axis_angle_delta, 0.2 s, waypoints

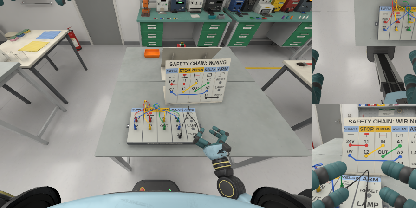R 358 -224 1046, 99 13 1, 13 -99 0, 36, tips 19 -26 110, 19 27 111, -19 27 111, -19 -26 111. L 468 271 1468, 0 0 -100, 0 -100 0, 112, tips 19 66 131, 19 -66 131, -19 -66 131, -19 66 131. Base. Head 0 53. Camera 126 0 1526, 61 0 -80, 0 -100 0

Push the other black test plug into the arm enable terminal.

done
